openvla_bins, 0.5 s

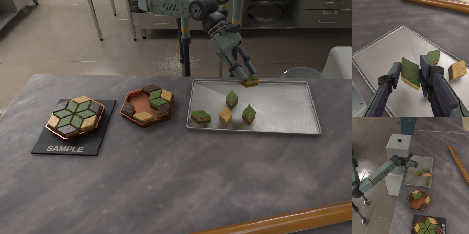R 223 -142 909, 55 83 -2, -79 51 -35, 33. Camera 1541, -7 -69 -72

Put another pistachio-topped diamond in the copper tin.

34 146 122 136 173 166 64
